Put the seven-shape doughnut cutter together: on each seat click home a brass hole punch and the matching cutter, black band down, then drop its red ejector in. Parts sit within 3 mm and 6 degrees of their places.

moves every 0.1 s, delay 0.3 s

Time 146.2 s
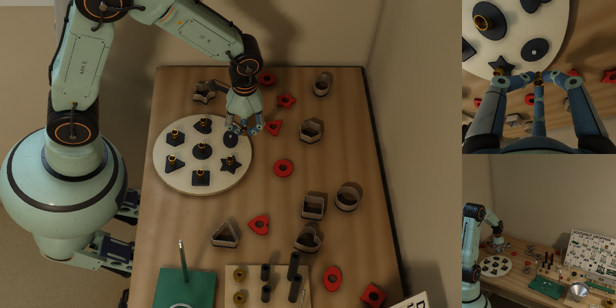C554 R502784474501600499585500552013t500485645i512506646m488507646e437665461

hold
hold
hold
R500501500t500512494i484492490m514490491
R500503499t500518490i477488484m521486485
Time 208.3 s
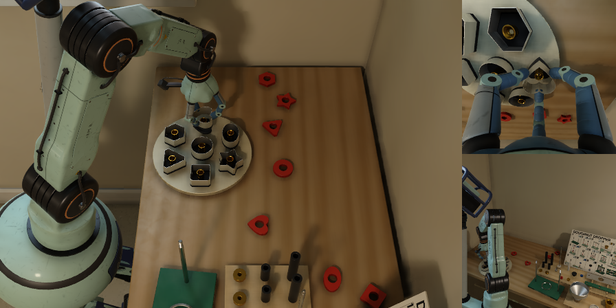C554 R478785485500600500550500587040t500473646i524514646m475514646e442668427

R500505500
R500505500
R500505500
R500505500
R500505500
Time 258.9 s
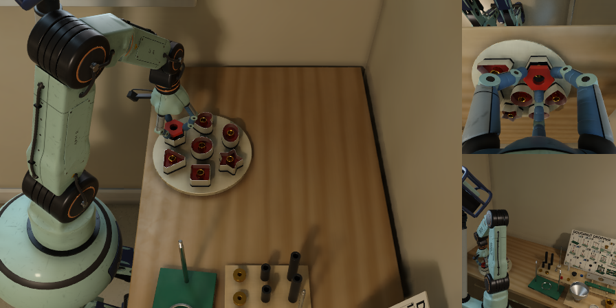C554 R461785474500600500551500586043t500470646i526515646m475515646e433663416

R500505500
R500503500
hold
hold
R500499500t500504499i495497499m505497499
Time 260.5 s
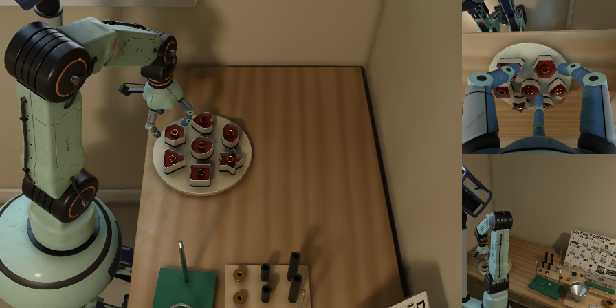C554 R456771468501600501551499586087t500447647i545526647m456525647e424661402

R488483485
R491493489
R495498495
hold
R500500500
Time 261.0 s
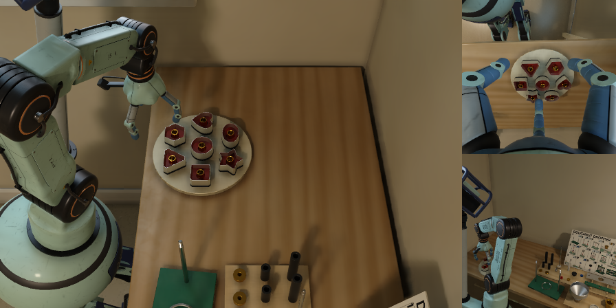C554 R449759459501600501551499586103t500440646i551530647m449530647e415663386

hold
hold
hold
hold
hold
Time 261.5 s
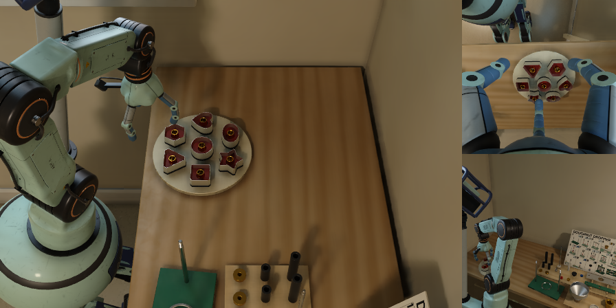C554 R449758459500600500551500586103t500440646i551530647m449530647e415663386

hold
hold
hold
hold
hold
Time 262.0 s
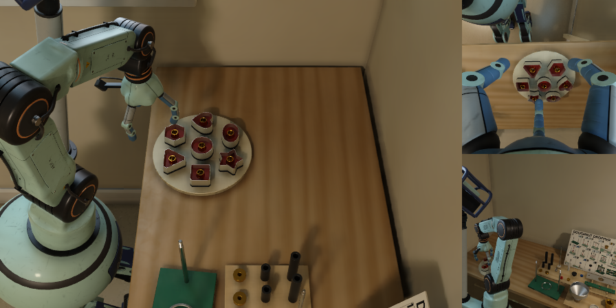C554 R449758459500600500551500586103t500440646i551530647m449530647e415663386

done
